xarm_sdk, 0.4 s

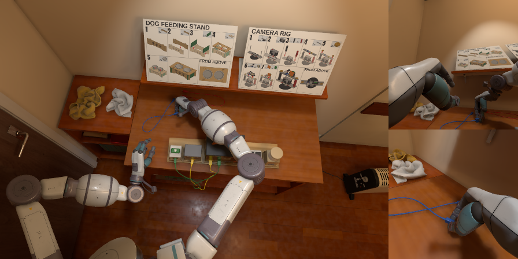R 890 -418 781, -1 31 -95, 100 5 0, 0, tips 22 41 154, 24 70 156, 8 54 92. L 663 -213 965, 67 -62 -41, -61 -14 -78, 17, tips 21 -32 153, 23 -84 155, 9 -54 93. Base. Camera 208 -285 2181, 36 -13 -93, -32 -95 1
right.set_servo_cartesian([889.9, -417.7, 781.4, 179.7, -18.1, 92.8])
right.set_gripper_position(0)
right.move_thumb(21.7, 41.4, 154.0)
right.move_index(24.5, 69.5, 155.7)
right.move_middle(8.1, 54.3, 92.5)
left.set_servo_cartesian([663.5, -212.6, 965.2, -117.4, -28.3, -119.2])
left.set_gripper_position(123)
left.move_thumb(21.3, -31.7, 153.4)
left.move_index(22.8, -84.0, 154.9)
left.move_middle(8.5, -54.5, 93.0)
base.move(0.0, 0.0, 0.0)

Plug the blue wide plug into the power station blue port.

right.set_servo_cartesian([890.5, -417.6, 778.5, 179.6, -18.1, 92.9])
right.move_thumb(22.7, 59.8, 147.7)
right.move_index(26.7, 53.1, 149.3)
right.move_middle(8.7, 54.3, 86.8)
left.set_servo_cartesian([669.9, -230.1, 960.6, -117.5, -28.3, -119.2])
left.set_gripper_position(125)
left.move_thumb(21.4, -31.4, 153.5)
left.move_index(22.8, -84.7, 154.9)
left.move_middle(8.5, -54.5, 92.8)
